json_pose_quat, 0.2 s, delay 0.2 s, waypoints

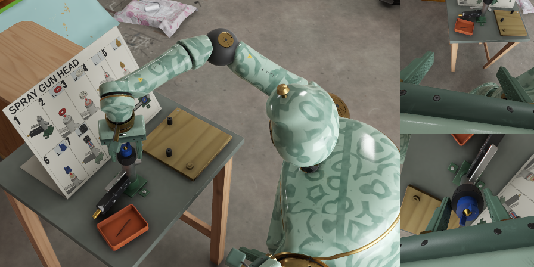R 603 -64 136, 0 0 -100, 90 43 0, 56. L 276 272 317, 61 -45 -65, -59 -80 -1, 110. Base. Camera 213 651 1125, 17 -64 -75, -96 -27 1
{"right": {"position": [0.603, -0.064, 0.136], "rotation": [0.000, -0.536, -0.845, -0.001], "gripper": 0.056}, "left": {"position": [0.276, 0.272, 0.317], "rotation": [0.128, 0.862, -0.286, 0.398], "gripper": 0.110}, "base": [0.000, 0.000, 0.000]}

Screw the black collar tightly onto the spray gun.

{"right": {"position": [0.604, -0.064, 0.136], "rotation": [0.000, -0.538, -0.843, -0.001], "gripper": 0.034}, "left": {"position": [0.276, 0.272, 0.316]}}
